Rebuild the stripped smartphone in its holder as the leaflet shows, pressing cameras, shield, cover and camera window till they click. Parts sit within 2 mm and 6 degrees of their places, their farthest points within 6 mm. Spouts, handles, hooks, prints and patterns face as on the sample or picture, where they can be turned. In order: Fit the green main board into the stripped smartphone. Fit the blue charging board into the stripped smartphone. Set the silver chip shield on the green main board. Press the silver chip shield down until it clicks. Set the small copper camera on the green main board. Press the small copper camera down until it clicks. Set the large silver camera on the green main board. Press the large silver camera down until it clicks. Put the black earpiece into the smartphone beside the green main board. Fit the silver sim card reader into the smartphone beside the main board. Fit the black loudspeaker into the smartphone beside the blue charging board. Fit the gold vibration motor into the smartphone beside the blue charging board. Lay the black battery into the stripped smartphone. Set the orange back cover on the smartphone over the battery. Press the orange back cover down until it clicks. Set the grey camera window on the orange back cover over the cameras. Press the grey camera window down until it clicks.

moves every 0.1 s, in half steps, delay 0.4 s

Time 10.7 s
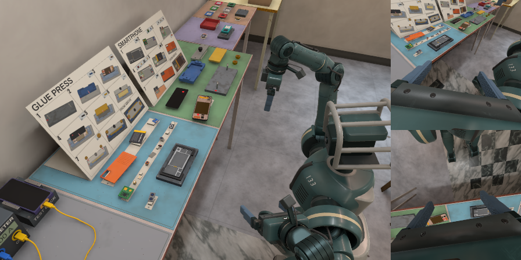C542 R578658467499600500472500404110e640640491 L554673361476550583597512522110e602705287

hold
E491510
E467535
E436568
E410597
E397610
E403604
E426579
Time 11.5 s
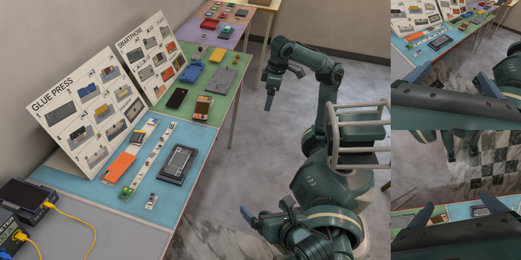C542 R578658467499600500472500404110e640640491 L554673361476550583597512522110e602705287

E457546
hold
hold
hold
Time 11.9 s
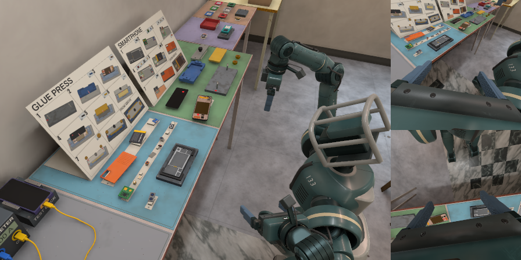C542 R578658467499600500472500404110e640640491 L554673361476550583597512522110e602705287

hold
hold
hold
R500498500 L500498500
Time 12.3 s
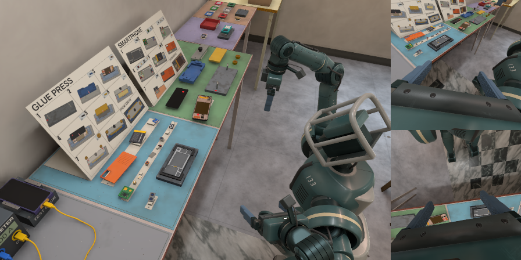C542 R578658467499600500472500404110e640640491 L554673361476550583597512522110e602705287

R500492500e500492500 L500492500e500492500
R500484500e500482500 L500484500e497486500
R500476500e501474501 L500476500e497476500
R500466500e500466500 L500466500e500464500
R500458500e499460499 L500456500e506452500
R500450500e496458496 L500448500e508444500
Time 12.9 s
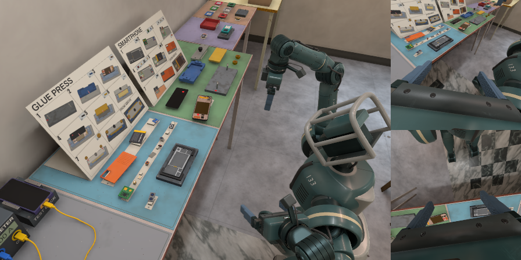C542 R578656467499600500472500404110e640638491 L554671361476550583597512522110e602703287

R500450500e502456487 L499448501e504446501
R500456500e503458492 L499456501e500456500
R500460500e501460499 L500462500e500462500
R500460500e501460499 L500460500e500462500
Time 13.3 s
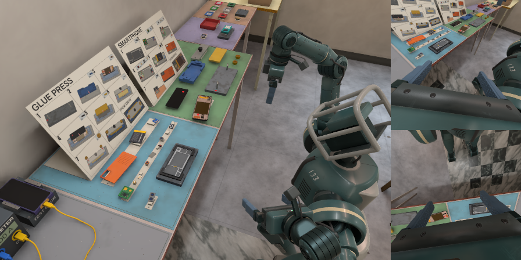C542 R578647467499600500472500404110e639630490 L554661361476550583597512522110e604693286

R500462500e499462504 L500462500e497462500
R500460500e500460503 L500462500e500462500
R500458500e503458497 L500458500e500458500
R500460500e500460503 L500460500e497460500
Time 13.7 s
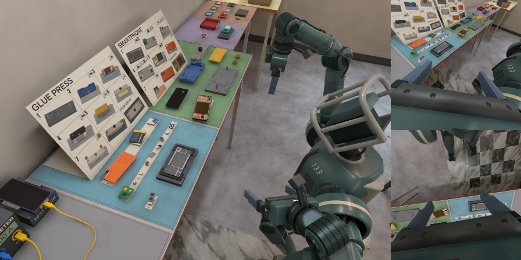C542 R578637467499600500472499404110e640620489 L554652361475550583597512522110e604684287

R500460500e500460503 L500460500e497460500
R500460500e501458496 L499458501e500458500
R500460500e500460500 L500460500e500460500
R500460500e500460503 L501460499e500462500
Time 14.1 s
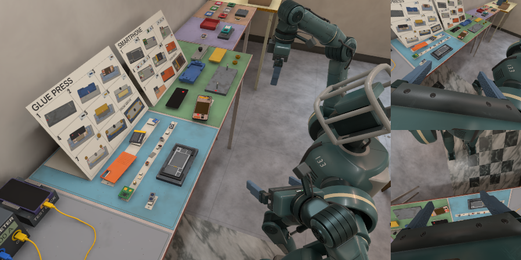C542 R578628467499600500472500404110e640611489 L554643361475550583597512522110e604675287

R500460500e500460500 L500460500e500460500
R500460500e501460499 L499460501e500460500
R500462500e500460503 L500460500e500460500
R500460500e500460503 L500460500e500460500
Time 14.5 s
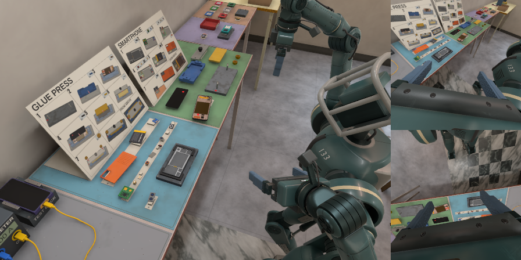C542 R578619467499600500472500404110e640602489 L554634361475550583597512522110e604666287

R500460500e499460504 L500460500e497462500
R500458500e500458497 L500458500e499460501
R500460500e501458499 L500458500e500458500
R501462499e498462507 L500462500e500462500
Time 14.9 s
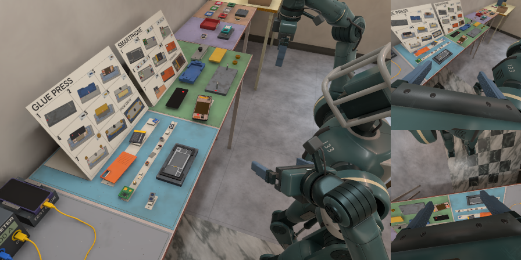C542 R578610467499600500472500404110e640593489 L554625361475550583597512522110e604656287

R500468500e498462510 L500468500e494472500
R499478501e503468506 L500478500e490484501
R499488501e503480503 L500488500e494490500
L500496500e500496500
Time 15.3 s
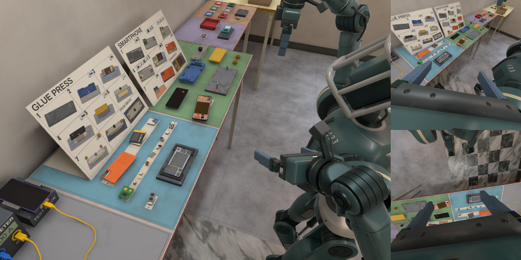C542 R578601466499600500472500404110e639584490 L554616361475550583597512522110e604648287

hold
hold
hold
hold
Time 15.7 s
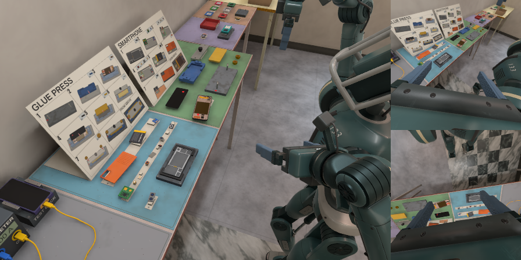C542 R578598467499600500472500404110e640579491 L554613361476550583597512521110e602645287

B502502500
B508506500
B514512500
R494500497 B520518500
B526522500
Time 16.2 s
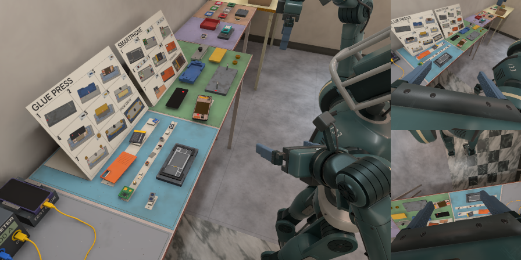C542 R578598467499600500472499404110e640580491 L554612361475550583597512521110e602645286

B531526500
B535529500
B538532500
B540534500
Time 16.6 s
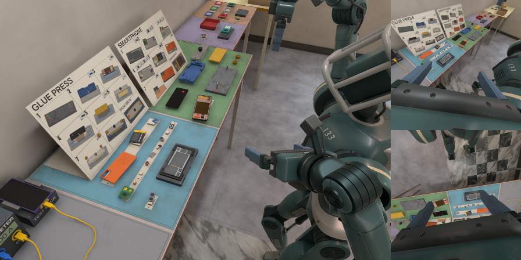C542 R568598462499600500472499404110e630580486 L544612356475550583597512522110e592645282

B542535500
B542536500
B541535500
B540534500
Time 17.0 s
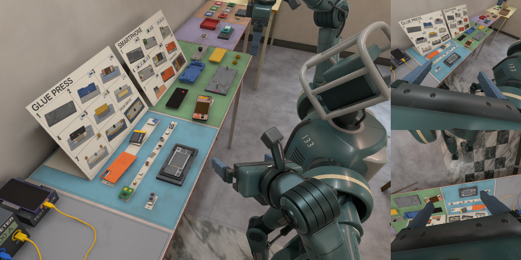C542 R548598453499600500472499404110e610580477 L524612348475550583597512522110e572645273

B537531500
B534528500
B530525500
B525521500
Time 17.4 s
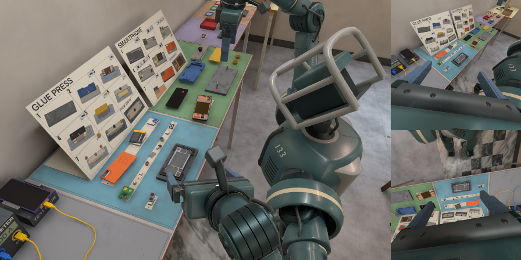C542 R526598443499600500472500404110e587580467 L501613338476550583597512522110e550645263

B519516500
B513511500
B506506500
hold
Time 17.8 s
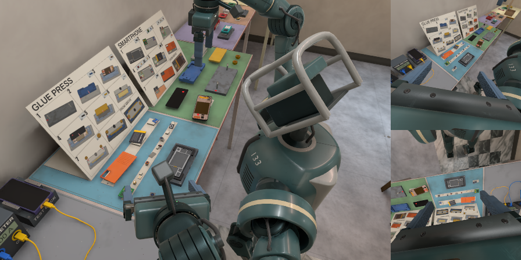C542 R509598436500600500472500404110e571580460 L485613331476550583597512521110e534645256

hold
hold
hold
hold
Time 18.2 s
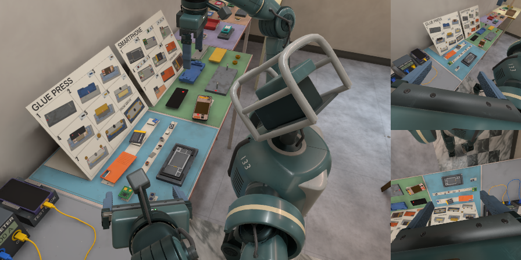C542 R505598434500600500472500404110e567580458 L481613328476550583597512521110e529645254

hold
hold
hold
hold
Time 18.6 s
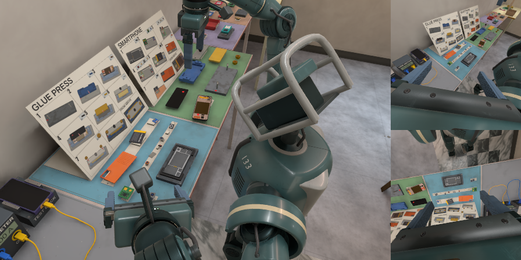C542 R505598434499600500472500404110e567580458 L481613329476550583597512521110e529645254

R497502503501500501500
R494504506504500501500
R491506508506500503500
R487508510507500504500
R484510512510500504500e493504507
R481512515510500504500e490504510
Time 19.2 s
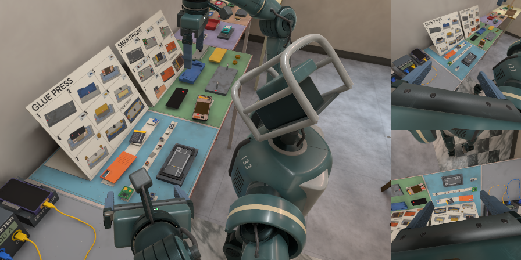C542 R505598435499600501472500404110e567580458 L481612329476550583597512522110e529645254

R479512518511498506500e493504507
R477512519514498509500e494502506
R473514521517498509500e493504507
R469514525518496510500e491504508
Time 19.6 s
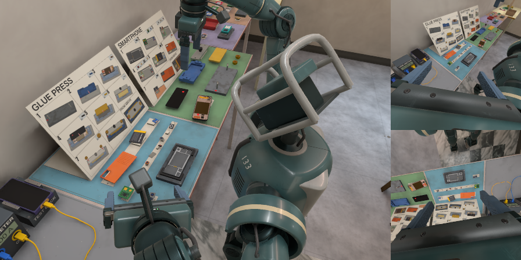C542 R502600437496600507472505404110e566580460 L481613329476550583597512522110e529645254

R467512526520494512500e490504510
R466510528522494514500e490506510
R460510528524494516500e489506511
R457506528525492515500e487506510
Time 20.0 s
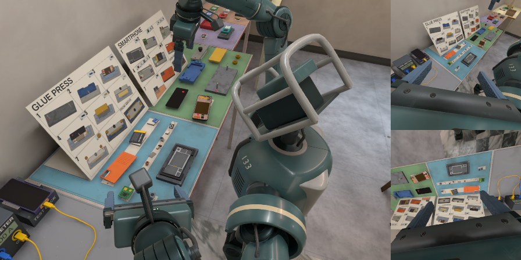C542 R496603442490598518473515405110e564581461 L481612329475550583597512522110e529645254

R454502528527490516500e489506511
R453498526529486519500e488508514
R450494523529484522500e488508514
R449490519529484522500e488510514
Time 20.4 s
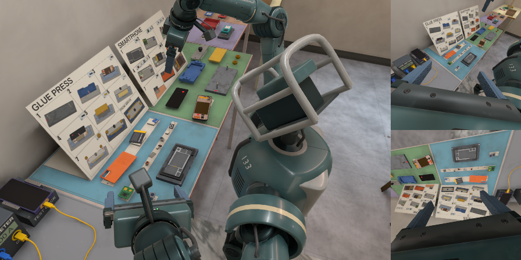C542 R488606448478592534475528407110e561582463 L481612329476550583597512522110e529645254

R447484515532482522500e486510514
R446478508535478525500e484510515
R446470502536476526500e487512515
R448464495535474527500e486512517
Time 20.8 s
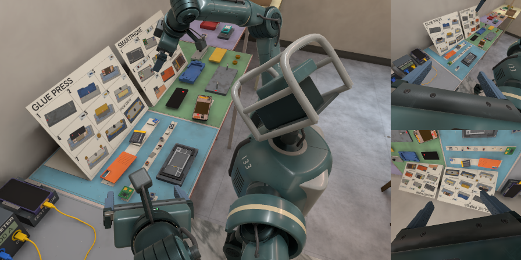C542 R477605453461578549479545413110e558584466 L481612329476550583597512521110e529645254

R448458484536472529500e486512517
R451454472539470529500e484514515
R458448463541468530500e484516518
R467444451541466533500e486516520
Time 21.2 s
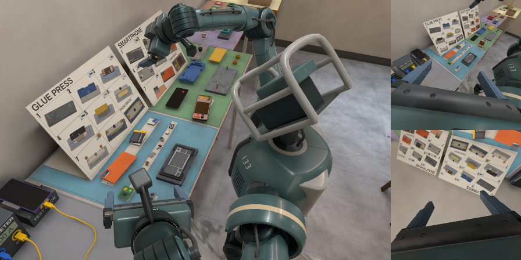C542 R465599455440554559483563424110e555587469 L481613329476550583597512522110e529645254

R475442440539466535500e486516520
R484440429540464536500e484518518
R494440419540462536500e481520521
R506446414539462537500e478524524
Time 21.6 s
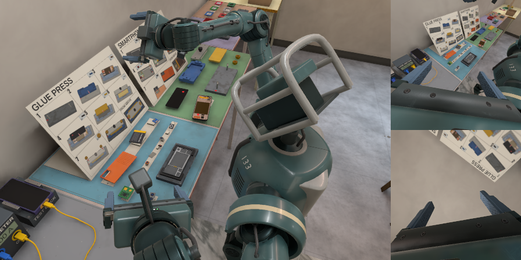C542 R455589448418520553483579442110e551590473 L481613329476550583597512522110e529645254

R517454411535460539500e476530527
R527464410528458537500e468542531
R529480421516456534500e458558538
R523498449501456527500e454574545
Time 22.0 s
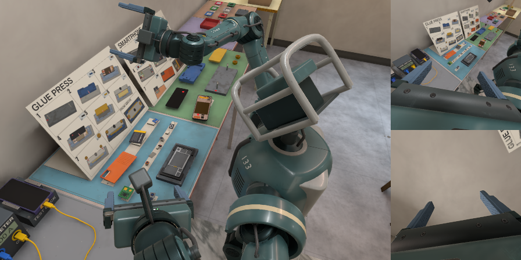C542 R453576431405483528473588462110e547594477 L481612329476550583597512521110e529645254

R513514482486460517500e455582546
R503522509476466510500e460588542 Le503498500
R497526520474470505500e467592538
R497528514479470507500e471592531
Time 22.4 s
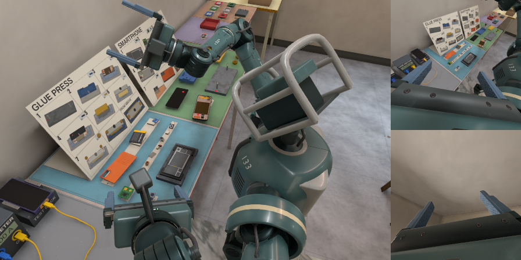C542 R458570413410456493461585466110e539606485 L481613329476550583597512521110e529645254

R504528490488464514500e474590522
R515532452505456523500e476582512
R527542416524454524500e476566501
R534558394538456522500e476550493
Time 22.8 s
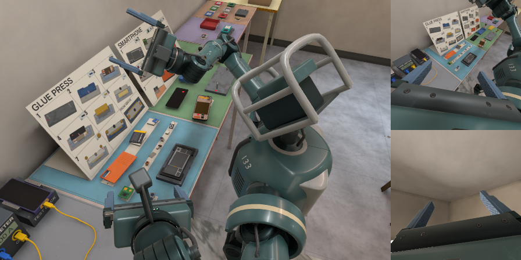C542 R459575414417448479467575443110e531626494 L481612329476550583597512521110e529645254

R536578385549458519500e476538487
R534600386556462515500e476530481
R530622396561468511500e478526480
R524638410564472508500e481522480
